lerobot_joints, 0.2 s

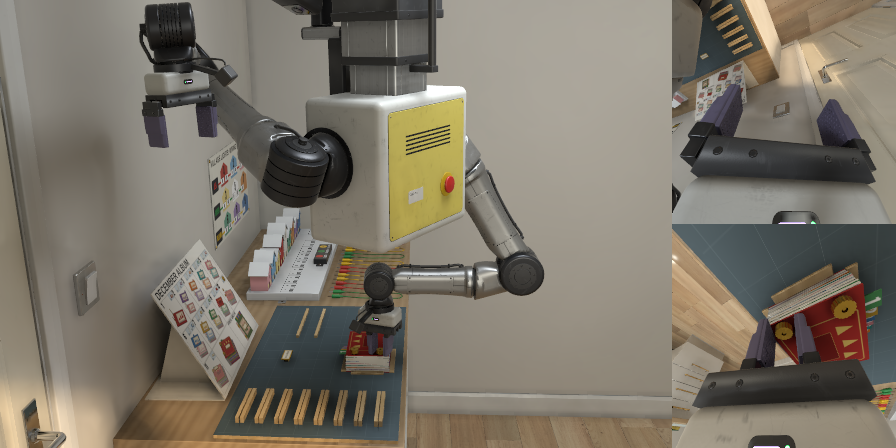R joints -31 20 -30 127 0 -91 111, 148 -159 70, 0 0 -100, 97 24 0, 27. L joints 113 -12 46 137 36 101 40, 140 391 671, -3 -1 -100, -1 100 -1, 94. Torso joints 652. Base. Camera -829 1178 855, 61 -74 -27, -78 -63 -3
{"right_j1.pos": -30.5, "right_j2.pos": 19.7, "right_j3.pos": -29.6, "right_j4.pos": 126.8, "right_j5.pos": 0.0, "right_j6.pos": -91.2, "right_j7.pos": 111.0, "right_grip.pos": 28, "left_j1.pos": 112.9, "left_j2.pos": -12.3, "left_j3.pos": 45.6, "left_j4.pos": 137.2, "left_j5.pos": 36.0, "left_j6.pos": 100.7, "left_j7.pos": 40.2, "left_grip.pos": 100, "t1.pos": 652.4, "forward.pos": 0.0, "left.pos": 0.0, "turn_left.pos": 0.0}

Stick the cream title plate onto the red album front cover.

{"right_j1.pos": -29.0, "right_j2.pos": 20.6, "right_j3.pos": -31.0, "right_j4.pos": 129.6, "right_j5.pos": 0.8, "right_j6.pos": -94.7, "right_j7.pos": 110.1, "right_grip.pos": 36, "left_j1.pos": 113.0, "left_j2.pos": -12.3, "left_j3.pos": 45.6, "left_j4.pos": 137.1, "left_j5.pos": 36.0, "left_j6.pos": 100.8, "left_j7.pos": 40.2, "left_grip.pos": 100, "t1.pos": 651.9, "forward.pos": 0.0, "left.pos": 0.0, "turn_left.pos": 0.0}
